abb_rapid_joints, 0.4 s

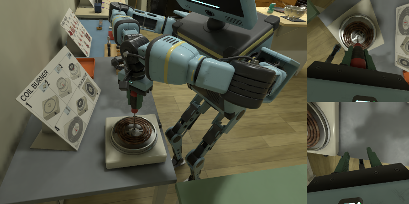R joints 129 40 -98 124 98 -84 81, 402 -143 159, 0 1 -100, 2 -100 -1, 50. L joints 138 18 -101 90 111 -86 94, 503 49 232, -1 -1 -100, 42 -91 0, 29. Torso joints 406. Base. Camera 762 506 681, -46 -61 -64, -84 54 8
T_ROB_R: MoveAbsJ [129.1,40.2,-98.3,123.5,97.7,-84.2,81.0], vmax, fine, tool0;
T_ROB_R: g_MoveTo 50.2;
T_ROB_L: MoveAbsJ [137.9,18.2,-100.9,90.0,110.5,-86.0,94.0], vmax, fine, tool0;
T_ROB_L: g_MoveTo 28.7;
Set_torso [405.7];
Set_base [0.0,0.0,0.0];

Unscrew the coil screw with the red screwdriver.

T_ROB_R: MoveAbsJ [129.2,40.2,-98.2,123.5,97.7,-84.3,81.0], vmax, fine, tool0;
T_ROB_L: MoveAbsJ [141.1,17.3,-104.4,89.8,113.4,-84.1,129.8], vmax, fine, tool0;
T_ROB_L: g_MoveTo 0.3;
Set_base [-0.1,-0.1,0.0];
